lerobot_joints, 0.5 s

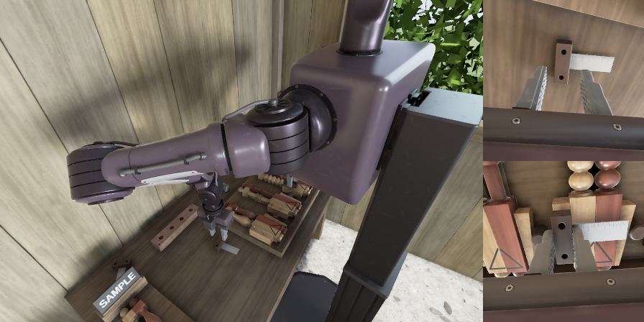R joints 83 40 -126 126 -58 -28 -20, 268 -152 889, 0 0 -100, 17 -99 0, 20. L joints 81 50 -125 116 -53 -23 -102, 321 208 862, 0 0 -100, -95 -30 0, 38. Torso joints 849. Base. Camera -122 496 1546, 58 -56 -59, -72 -69 -6
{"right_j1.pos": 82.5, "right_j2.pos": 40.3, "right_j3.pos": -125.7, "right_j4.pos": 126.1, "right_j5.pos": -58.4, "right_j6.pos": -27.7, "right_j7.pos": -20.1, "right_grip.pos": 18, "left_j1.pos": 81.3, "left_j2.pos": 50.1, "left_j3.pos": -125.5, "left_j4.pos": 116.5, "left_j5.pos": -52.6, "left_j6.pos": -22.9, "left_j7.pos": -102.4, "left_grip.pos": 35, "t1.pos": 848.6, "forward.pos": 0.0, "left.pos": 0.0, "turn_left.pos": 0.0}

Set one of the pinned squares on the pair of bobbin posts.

{"right_j1.pos": 81.1, "right_j2.pos": 39.6, "right_j3.pos": -126.6, "right_j4.pos": 124.2, "right_j5.pos": -56.5, "right_j6.pos": -28.5, "right_j7.pos": -21.6, "right_grip.pos": 28, "left_j1.pos": 81.4, "left_j2.pos": 50.2, "left_j3.pos": -125.4, "left_j4.pos": 116.6, "left_j5.pos": -52.8, "left_j6.pos": -22.8, "left_j7.pos": -102.3, "left_grip.pos": 35, "t1.pos": 848.0, "forward.pos": 0.0, "left.pos": -0.1, "turn_left.pos": 0.0}
